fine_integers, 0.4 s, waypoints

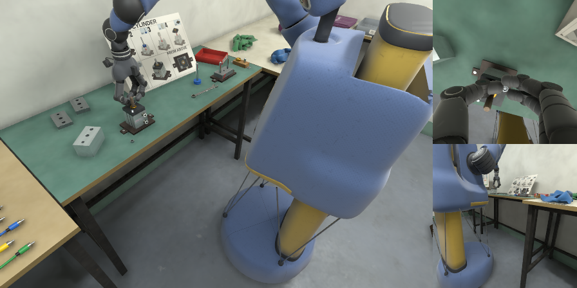R 639 223 891, 1 0 -100, 11 -99 0, 0, tips 0 -14 158, 15 3 156, -15 14 160. Base. Camera -19 752 1420, 33 -64 -69, -87 -49 4
63867,22251,89107,-31355,-1809,-84,0,0,-1373,15837,1517,268,15565,-1517,1423,16030,0,0,0

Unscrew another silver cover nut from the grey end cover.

63958,22211,89197,-31382,-490,-156,483,0,-1667,15871,1517,720,15652,-1517,1730,16064,3,-2,0
